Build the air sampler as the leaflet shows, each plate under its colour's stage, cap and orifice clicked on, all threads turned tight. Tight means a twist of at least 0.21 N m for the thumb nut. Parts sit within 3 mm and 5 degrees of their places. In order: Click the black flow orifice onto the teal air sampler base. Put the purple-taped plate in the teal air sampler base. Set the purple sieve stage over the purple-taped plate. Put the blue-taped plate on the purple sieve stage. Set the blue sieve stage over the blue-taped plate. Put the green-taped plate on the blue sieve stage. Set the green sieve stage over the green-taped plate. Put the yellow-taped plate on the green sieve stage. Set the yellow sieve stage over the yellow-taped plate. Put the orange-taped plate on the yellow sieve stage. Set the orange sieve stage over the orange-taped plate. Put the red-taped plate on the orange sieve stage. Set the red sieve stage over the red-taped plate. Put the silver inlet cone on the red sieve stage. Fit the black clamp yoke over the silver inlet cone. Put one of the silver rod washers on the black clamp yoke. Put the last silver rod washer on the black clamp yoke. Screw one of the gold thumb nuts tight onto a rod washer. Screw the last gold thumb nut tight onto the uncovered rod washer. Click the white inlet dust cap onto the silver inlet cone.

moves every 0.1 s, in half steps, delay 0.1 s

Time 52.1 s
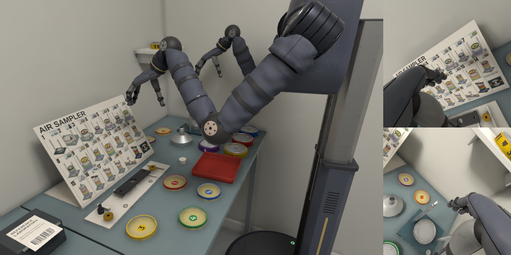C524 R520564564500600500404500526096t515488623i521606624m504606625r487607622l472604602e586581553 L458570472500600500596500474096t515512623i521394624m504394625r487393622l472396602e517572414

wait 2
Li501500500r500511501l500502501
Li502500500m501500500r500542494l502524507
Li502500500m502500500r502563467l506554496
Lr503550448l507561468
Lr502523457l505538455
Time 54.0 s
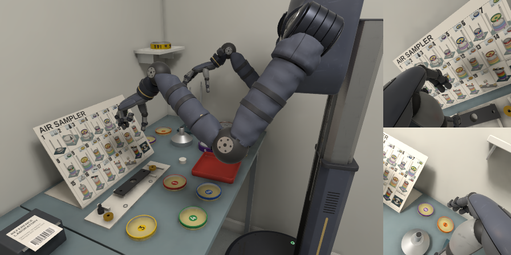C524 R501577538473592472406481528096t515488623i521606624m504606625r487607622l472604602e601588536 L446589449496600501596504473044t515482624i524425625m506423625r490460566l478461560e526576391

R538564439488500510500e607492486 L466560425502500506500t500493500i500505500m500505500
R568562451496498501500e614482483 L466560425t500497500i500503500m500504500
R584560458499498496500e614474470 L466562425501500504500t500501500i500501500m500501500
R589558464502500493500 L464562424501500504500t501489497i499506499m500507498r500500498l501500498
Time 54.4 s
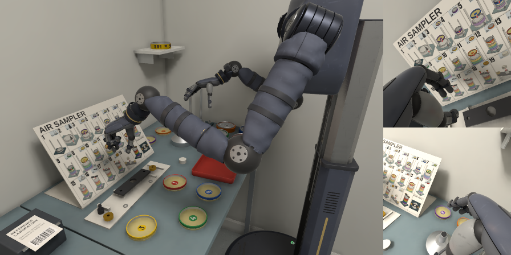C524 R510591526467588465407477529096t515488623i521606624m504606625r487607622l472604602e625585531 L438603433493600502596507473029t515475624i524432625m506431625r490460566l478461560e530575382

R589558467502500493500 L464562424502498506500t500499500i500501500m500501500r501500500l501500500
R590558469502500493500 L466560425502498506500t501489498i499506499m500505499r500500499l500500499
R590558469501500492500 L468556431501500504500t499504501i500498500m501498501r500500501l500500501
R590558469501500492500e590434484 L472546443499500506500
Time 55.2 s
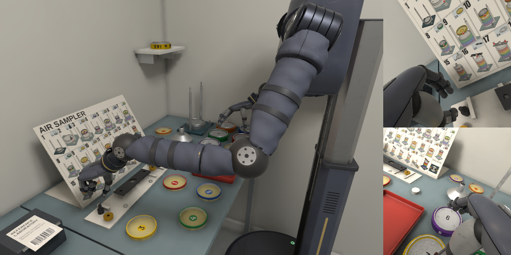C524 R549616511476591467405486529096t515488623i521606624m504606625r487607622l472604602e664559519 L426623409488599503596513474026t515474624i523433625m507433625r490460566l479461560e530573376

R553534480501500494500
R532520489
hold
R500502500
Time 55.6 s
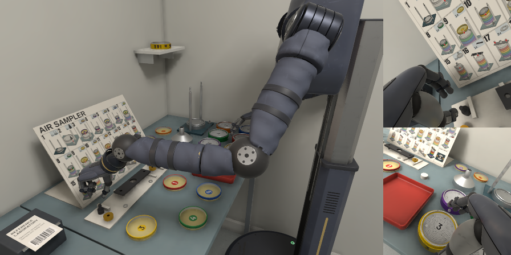C524 R559622507479592468405488529096t515488623i521606624m504606625r487607622l472604602e668554518 L426623409487599503596513474026t515474624i523433625m507433625r490460566l479461560e531573376

hold
R500500500
L502512499
L502532499
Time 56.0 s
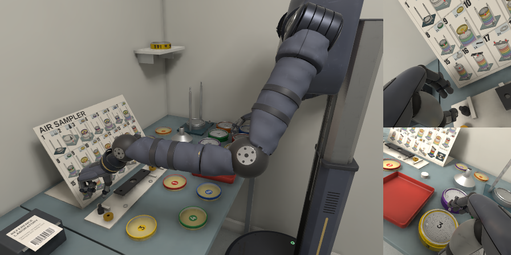C524 R559622507479592468405488529096t515488623i521606624m504606625r487607622l472604602e668554518 L426623409487599503596513474026t515474624i523433625m507433625r490460566l479461560e531573376

L502544499
L500540500
L501536502
L501532502
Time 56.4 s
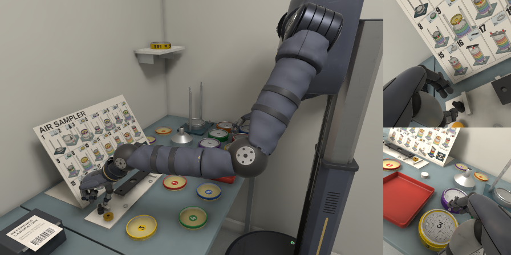C524 R559622507479592468405488529096t515488623i521606624m504606625r487607622l472604602e668554518 L426631409488599503596513474026t515474624i523433625m507433625r490460566l479461560e531574378

L500522500
L500510500
hold
Lt500499500i500499500m500501500
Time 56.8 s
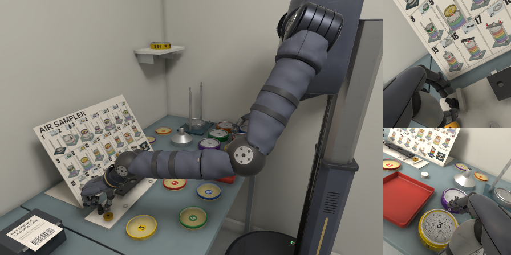C524 R559622507479592468405488529096t515488623i521606624m504606625r487607622l472604602e668554518 L426635409487599503596513474026t515474624i523433625m507433625r490460566l479461560e530574379

Lt500495500i500503500m500505500
hold
Lt500496500i500504500m500505500
Lt500496500i500504500m500505500
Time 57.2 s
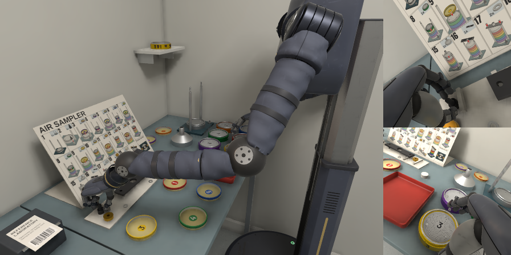C524 R559622507479592468405488529096t515488623i521606624m504606625r487607622l472604602e668554518 L426635409487599503596513474018t515469624i523435625m507437625r490460566l479461560e530574379

Lt500496500m500505500
Lt500496500i500504500m500505500
Lt500496500i500504500m500505500
Lt500496500i500504500m500505500
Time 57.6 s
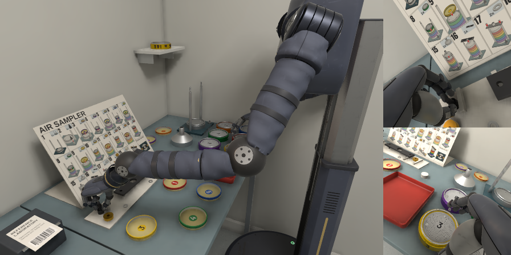C524 R559622507479592468405488529096t515488623i521606624m504606625r487607622l472604602e668554518 L426635409487599503596513474009t515465624i523440625m507443625r490460566l479461560e530574379

Lt500499500i500504500m500501500
Lt500501500i500504500m500500499
Li500504500
Li500504500
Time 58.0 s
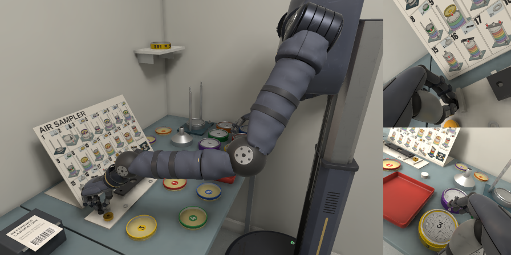C524 R559622507479592468405488529096t515488623i521606624m504606625r487607622l472604602e668554518 L426635409487599503596513474006t515465625i523444625m507444626r490460566l479461560e530574379

Li500505500
Lt500493498i500501499m499503499r500500499l500500499
Lt501488496i499502498m499505498r500500497l501500497
Lt501488496i499502498
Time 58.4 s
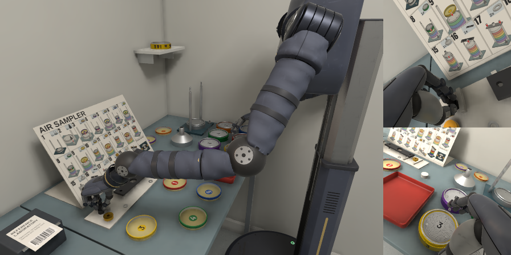C524 R559622507479592468405488529096t515488623i521606624m504606625r487607622l472604602e668554518 L426635409487599503596513474004t515464624i524447625m506445625r490460566l479461559e530574379

Lt501490497i499504498m500505498r500500497l501499497
Lt501492498r500500497l501500497
Lr500500497l500500498
Lr500500497l500500498
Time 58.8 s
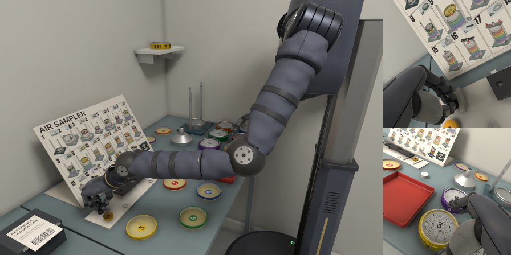C524 R559622507479592468405488529096t515488623i521606624m504606625r487607622l472604602e668554518 L426635409487599503596513474002t516463624i524447625m506445625r490460562l479461555e530574379

hold
L501484502t500491497r500499497l500499498
L503460503
L515446519500502500500
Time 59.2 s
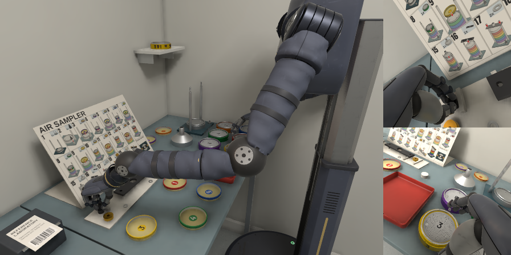C524 R559622507479592468405488529096t515488623i521606624m504606625r487607622l472604602e668554518 L426633409487599503596513474002t516463624i524447625m506445625r490460558l479460553e531574378

L538444544r499499498l500499498
L555454566500504500500
L567472580500504500500t500490497m500507497r500499499l500499499
L569484586502504499500t500488496i499505498r500498499
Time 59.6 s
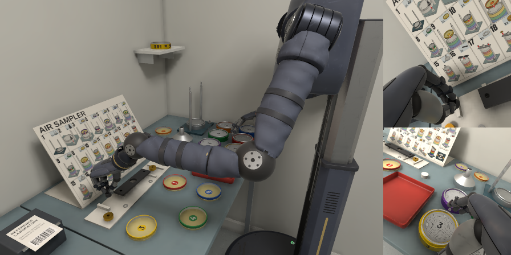C524 R559622507479592468405488529096t515488623i521606624m504606625r487607622l472604602e668554518 L435622419487599503595513472002t516463624i524447625m506445625r490459556l478459551e538578378

L570488587502506499500m499508496
L570488585500506500500t500487496
L570490585500504500500t500490497i498504499m499507497
L570490585500504500500t500491497m500506497
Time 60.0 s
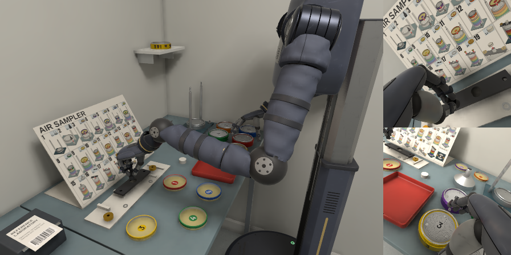C524 R559622507479592468405488529096t515488623i521606624m504606625r487607622l472604602e668554518 L451620438487599504594513469001t516462624i524447624m506445625r490457556l478459551e547584384

L572488586500506500500t500492497i499503499
L569488586500506500500
L569488586
L570488585500504497500e526514546
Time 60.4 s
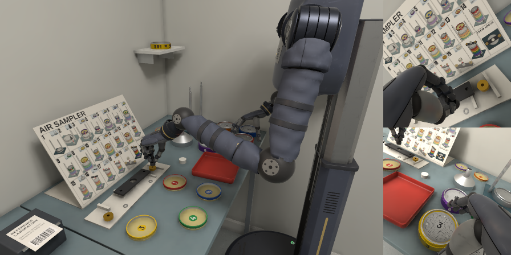C524 R559622507479592468405488529096t515488623i521606624m504606625r487607622l472604602e668554518 L466617456487599505593514465001t515463624i523447625m506445625r490457556l478459551e555588394

L572488586500506497500e506504523
L568488584500506500500e488500510
L564488580t500490497i499504499m500506497e479498512
L557492567500504500500t500488496i499505498m500507496e476498512
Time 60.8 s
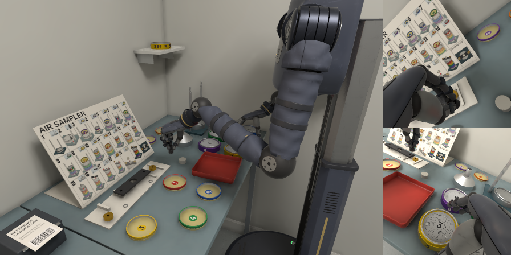C524 R559622507479592468405488529096t515488623i521606624m504606625r487607622l472604602e668554518 L482614475488599505592513462001t516462624i524447625m506445625r490457556l478459551e554589399

L543492550e475496507
L525496528e481496505
L509498511
Lt499492497i499502499m499506497
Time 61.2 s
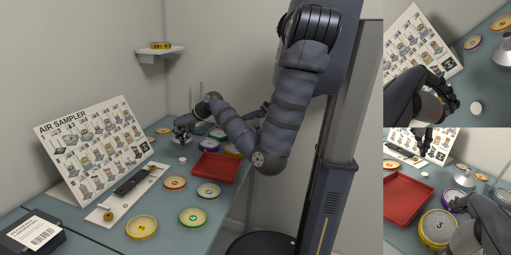C524 R559622507479592467405488529096t515488623i521606624m504606625r487607622l472604602e668554518 L490613484487599505591513461001t516462624i524448624m507445625r490457556l478459551e551588400

hold
Lm499506498
Lt499492498i499503499 B500500496
B500500487
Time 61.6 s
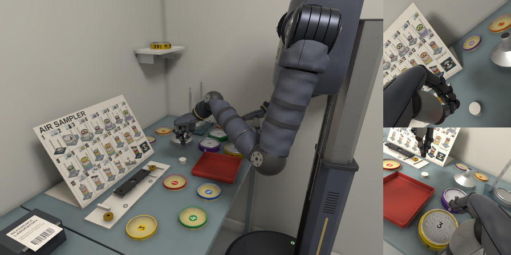C524 R559622507479592468405488529096t515488623i521606624m504606625r487607622l472604602e668554517 L490613484488599505591513461001t515462624i524447625m506445625r490457556l478459551e550588400

B500500474
L501500502 B500500461
R501500502 B500500449
L501500502500502500500 B500500440
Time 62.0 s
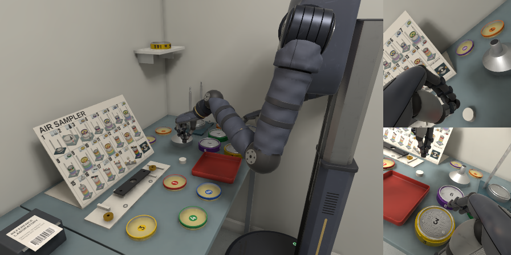C524 R564622511476592470408488537096t515488623i521606624m504606625r487607622l472604602e674554510 L492613494488599506587513453001t515462624i524447625m506445625r490457556l478459551e545588406

R501500502500502500500 L501500502 B500500433
B500500428
B500500425
B500500424
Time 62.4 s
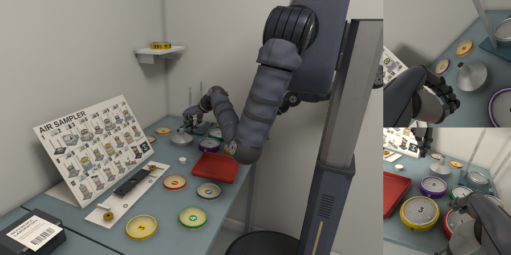C524 R575622518470592475418488556096t515488623i521606624m504606625r487607622l472604602e683554493 L502613516490599509575513435001t515462624i524447625m506445625r490457556l478459551e534588419

B500500426
B500500430
L500500500 B500500437
B500500445
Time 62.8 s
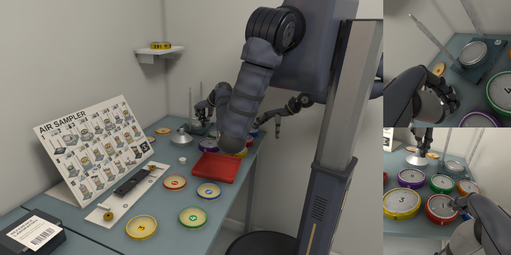C524 R589622522465592482432488572096t515488623i521606624m504606625r487607622l472604602e688554475 L517613536492599511559513420001t515462624i524447625m506445625r490457556l478459551e528588434

B500500456
R499500498 B500500467
L499500498 B500500480
hold
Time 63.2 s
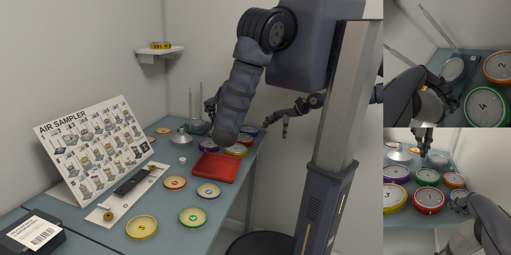C524 R597622523463592487441488580096t515488623i521606624m504606625r487607622l472604602e689554465 L527613546493599511549513414001t515462624i524447625m506445625r490457556l478459551e525588442

R499500498500498500500 L496500498
hold
hold
hold
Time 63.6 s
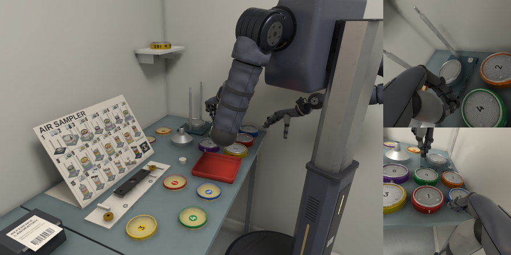C524 R597622523464592487441488580096t515488623i521606624m504606625r487607622l472604602e690554466 L527613546494599512548513414001t515462624i523447625m506445625r490457556l478459551e525588442

L505502522500502500500e488496523
L509504547e479490548
L514506571500504500500e491488569
L517508589500506500500e508488581
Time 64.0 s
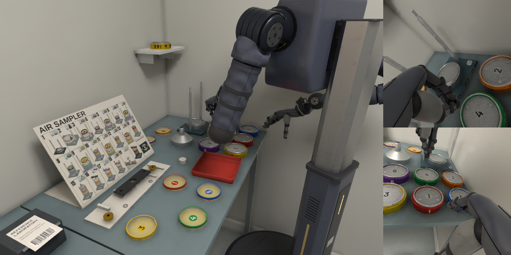C524 R597622522464592487441488580096t515488623i521606624m504606625r487607622l472604602e690554466 L528614552494599512548513413001t515462624i523447625m506445625r490457556l478459551e523586451

L522510598500506500500t499491497m500507496e517484589
L520508599500506500500t499490497i499504499
L513510600500506500500t499488496m499508496
L502512598502506499500i499505498e489456591
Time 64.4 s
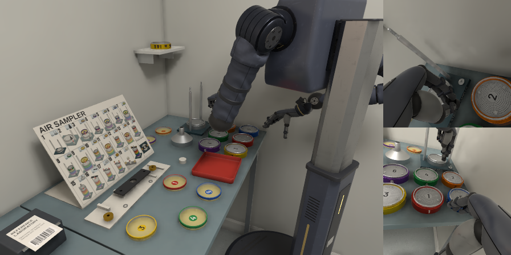C524 R597622523464592487441488580096t515488623i521606624m504606625r487607622l472604602e690554466 L533616573494599511543513411001t515462624i523447625m507445625r490457556l478459551e527581471

L473518581m499508496e455448575
L444524558e449450554
L450532530e464466529
L473532511e484486513
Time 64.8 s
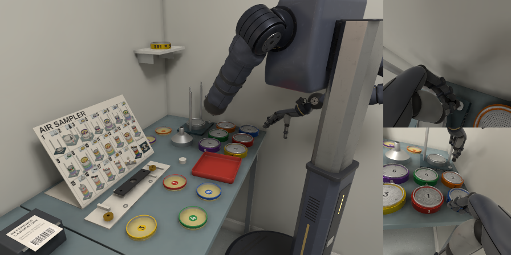C524 R597622523464592487441488580096t515488623i521606624m504606625r487607622l472604602e690554466 L526620589495599512542513410000t515462624i524448625m506446625r490457556l478459551e519571483

L491522502
Lt499492497i499502499m500506497
hold
hold
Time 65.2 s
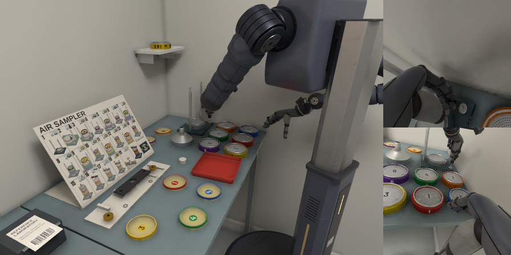C524 R597622523463592487441488580096t515488623i521606624m504606625r487607622l472604602e690554466 L524624590495599512542513410001t515462624i524447625m506445625r490457556l478459551e518571484

hold
L499504498498498501500
L500506500497494500500e498492510
L501508502496494498500e496488514
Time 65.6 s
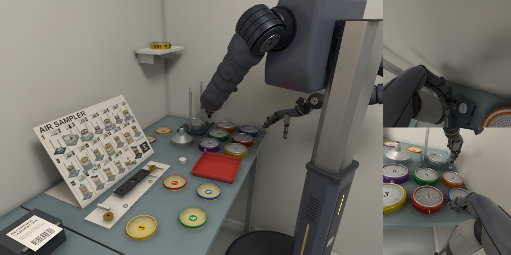C524 R597622523464592487441488580096t515488623i521606624m504606625r487607622l472604602e690554466 L524625590494599511543513410001t515462624i523447625m506445625r490457556l478459551e518571484

L498508501497494500500e497488512
L498508501497494500500e500490513
L500506500497494500500e499492511
L500508500494494499500e500490513
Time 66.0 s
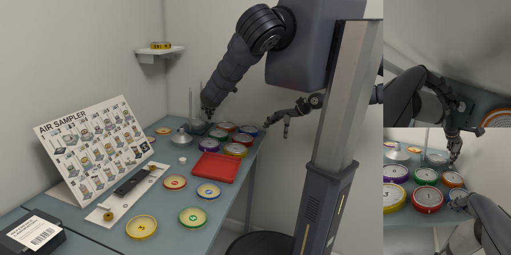C524 R597622523464592487441488580096t515488623i521606624m504606625r487607622l472604602e690554466 L524627590495599509547510412001t515462624i523447625m506445625r490457556l478459551e518568487

L500506503496494501500e501488514
L500508503497494500500
L500510500e499492508
L500510500e493490508
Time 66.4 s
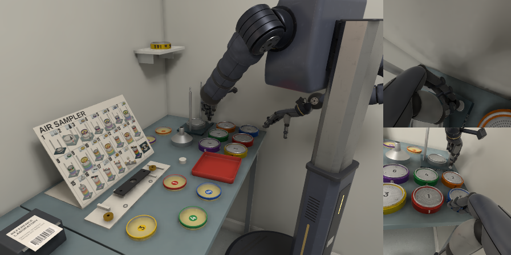C524 R597622523464592487441488580096t515488623i521606624m504606625r487607622l472604602e690554466 L524628590495600506551508414001t515462624i523447625m506445625r490457556l478459551e518566489

L499510498e494494505
L500510500e498496504
L500510500e498496504
L500508500e498496504
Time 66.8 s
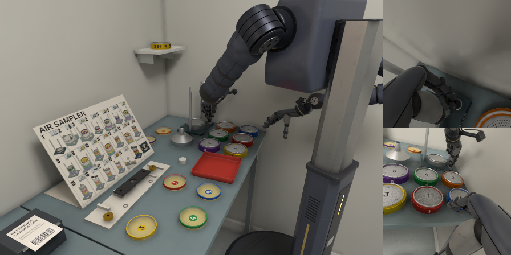C524 R597622523464592487441488580096t515488623i521606624m504606625r487607622l472604602e690554466 L524631590495600506551508414001t515462624i523447625m506445625r490457556l478459551e518565491

hold
Lt499491497i499503499
Lt499489497i499504499m500507497
Lt499488496i499505498m500508496
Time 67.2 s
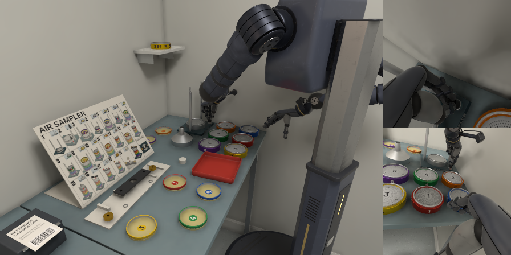C524 R597622522463592487441488580096t515488623i521606624m504606625r487607622l472604602e690554466 L524631591495600506551508414001t515462624i523447625m506446625r490457556l478459551e517565491

L499508498t500484494i498507497m500509495
L499514498t500483493m500510495
L499520498
L499524498t500482493
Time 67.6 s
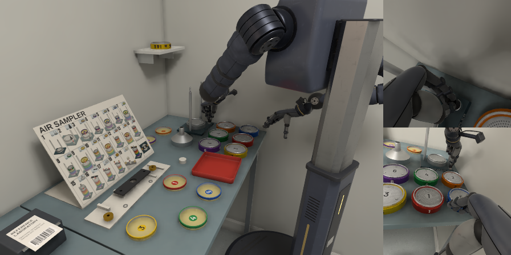C524 R597622522463592487441488580096t515488623i521606624m504606625r487607622l472604602e690554466 L524631591494600506551508414000t515462624i523448624m507446624r490457556l478459551e518565491

L500528497497498500500
L499530496t502481492m499508496
L499532496
L497534497
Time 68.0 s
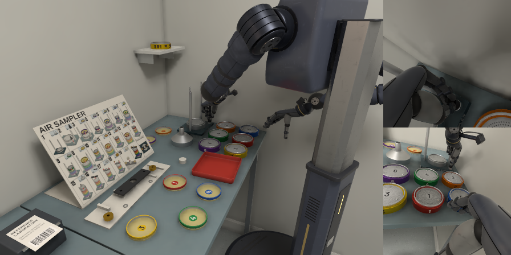C524 R597622522463592487441488580096t515488623i521606624m504606625r487607622l472604602e690554466 L524631591494600507551509415000t514462624i523448624m506445624r490457556l478459551e519565492

hold
hold
L497506505499500498500
L498510501496500498500t502486496i500504499m500506498
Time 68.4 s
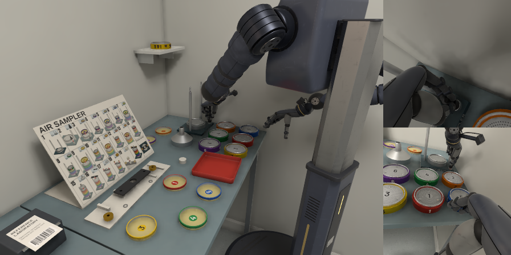C524 R597622522463592487441488580096t515488623i521606624m504606625r487607622l472604602e690554466 L524632591494600507551509415000t514462623i523448624m506445624r490457556l478459551e519565491

L499514498495500497500t502490497i500502499m500505498e495494504
L499510496t502491498i500500501m500503500e491490505
L497506497t501493498e490490503
L499502498t500495499i499500500m500503499r500500501l500500501e491492502
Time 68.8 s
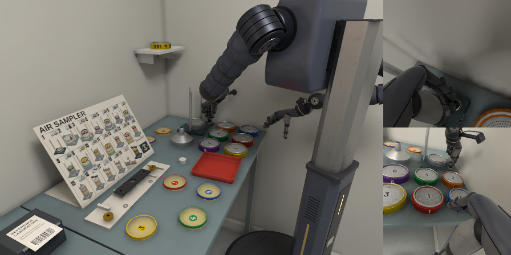C524 R597622522463592487441488580096t515488623i521606624m504606625r487607622l472604602e690554466 L524631591495600505551506414001t515463624i523448625m507445625r490457556l478459551e517563492

L499500498t500496499i500500499r500501502l501500502e491492502
Lt500497499m500502499r500501503l501501502
Lr500501503l501501502
Lr500501503l500501502
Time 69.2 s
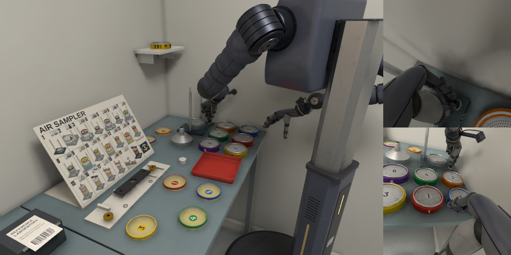C524 R597622523464592487441488580096t515488623i521606624m504606625r487607622l472604602e690554466 L524631591496600504551506414002t515463624i524447625m507445625r490458558l479459553e516562493

Lt500498499l500501502
L500500500t500498500i500500501r500501502
L500496500l501500502
L500494500m500502500r500500502e491492502
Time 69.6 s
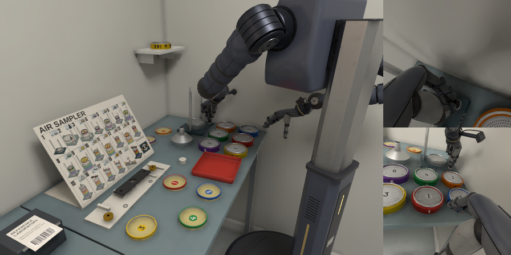C524 R597622523464592487441488580096t515488623i521606624m504606625r487607622l472604602e690554466 L524631590496600504551506414003t515463624i524446626m507444625r490459561l479460556e515562493

Li499500499
L500496500
Lt500498499
hold
